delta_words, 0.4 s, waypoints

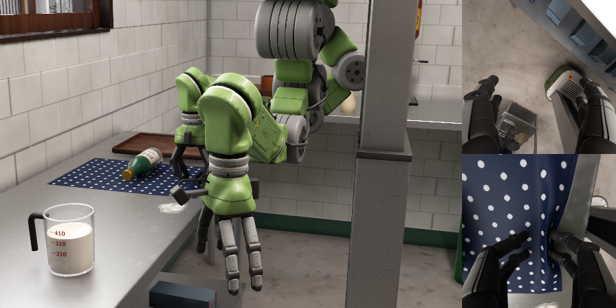R -98 469 1514, 0 100 0, 97 0 -24, 33, tips 18 -23 147, 18 26 146, -18 26 146, -18 -24 146. L 0 400 833, 0 100 0, -36 0 93, 126, tips 18 74 147, 18 -74 147, -18 -74 147, -18 74 147. Base. Camera 484, 0 26 97, 100 -2 0

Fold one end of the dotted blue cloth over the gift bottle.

R left 5 down 3 away 2 tipaway 0 close 13t500507500i500493500m500493500r500507500 L right 0 tipaway 0 B500500500
